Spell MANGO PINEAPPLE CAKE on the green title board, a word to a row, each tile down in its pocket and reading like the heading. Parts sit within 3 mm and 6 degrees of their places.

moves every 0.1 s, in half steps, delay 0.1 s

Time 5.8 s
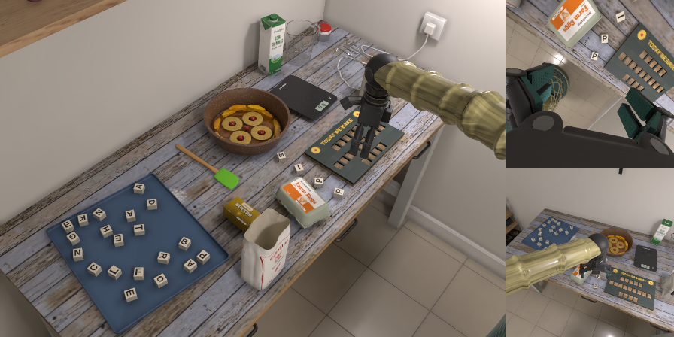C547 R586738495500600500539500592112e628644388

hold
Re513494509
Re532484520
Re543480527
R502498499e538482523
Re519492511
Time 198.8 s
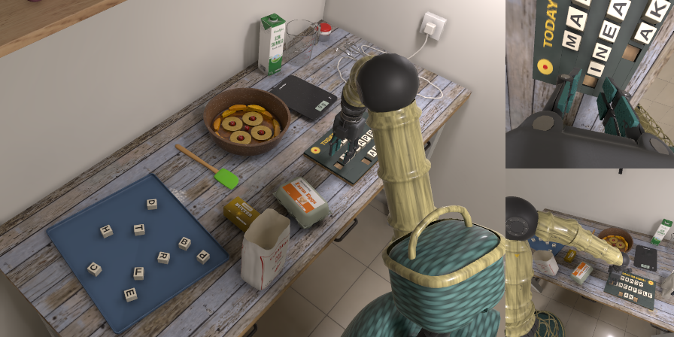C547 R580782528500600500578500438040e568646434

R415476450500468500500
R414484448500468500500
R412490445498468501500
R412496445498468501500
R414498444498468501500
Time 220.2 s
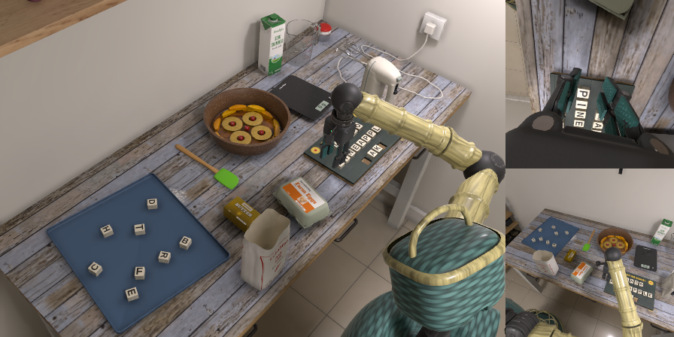C547 R570780520500600500441500581040e680767502

R410476446499538498500
R408486445500538500500
R408492445501540502500
R409496447500540500500
R410500449498538501500
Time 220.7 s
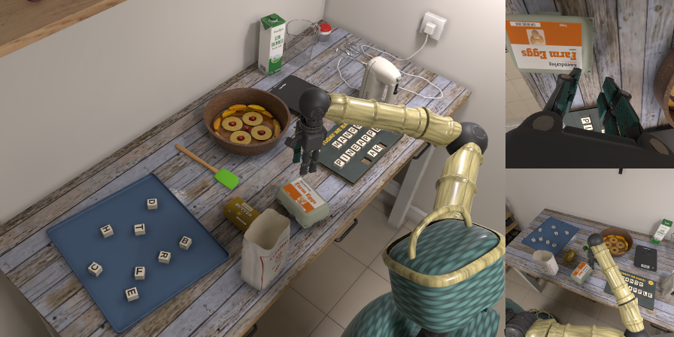C547 R545776505501600501474500597040e661747511

R409502452499538503500
R410502449499540503500
R408500445498540501500
R409498447498538501500
R408500450501538502500e406446506
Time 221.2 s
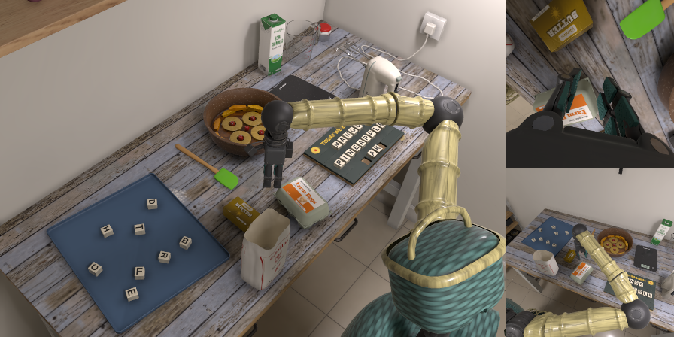C547 R520776492501600500511500599040e637729515

R407500448501538502500e404450502
R409500447499538503500e402452496
R409500447499540503500e402456492
R409500447498540501500
R405500449498538501500
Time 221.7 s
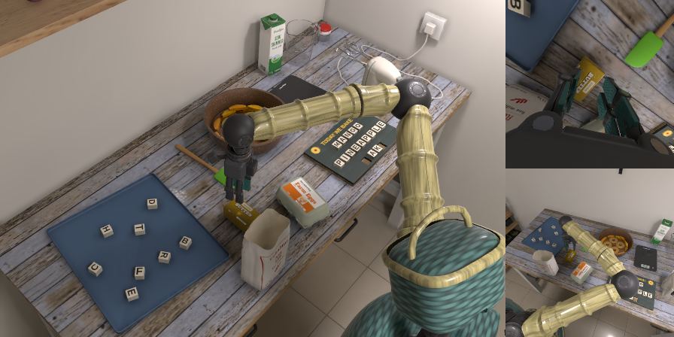C547 R495776478501600500546500589040e610716514

R407500448501538502500e400462479
R409500447501538502500e401468476
R407500448499538503500e402468470
R407500448499540503500e403470465
R407500448501540502500e404476462
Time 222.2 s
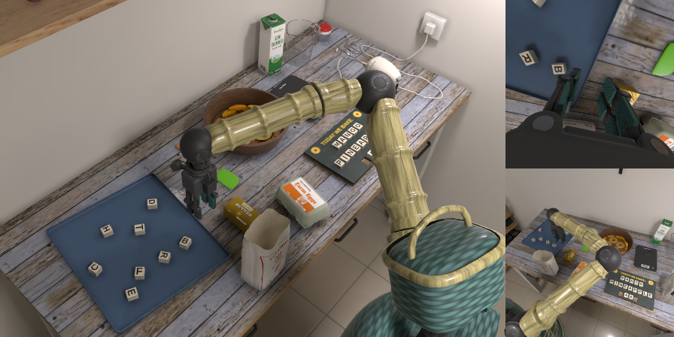C547 R470776463501600500575499566040e582706506

R407498448501538502500e406478458
R407498448499538503500e409480454
R408500450499538503500e409482452
R408500450500538500500e410486449
R407500448501540502500e411488443
